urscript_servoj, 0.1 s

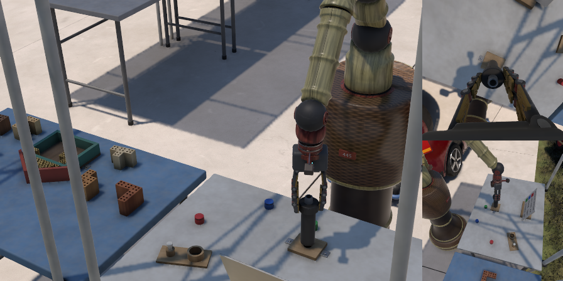R joints -4 28 26 85 1 41 160, 649 46 964, 0 1 -100, 39 -92 -1, 54. Torso joints 299. Camera 2031 597 2070, -73 -45 -52, -50 86 -5
servoj([-0.0696, 0.4824, 0.4533, 1.4820, 0.0104, 0.7191, 2.7997])
rq_move(151)
set_torso([0.299])

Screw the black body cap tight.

servoj([-0.0716, 0.4815, 0.4547, 1.4842, 0.0042, 0.7171, 2.8250])
rq_move(164)
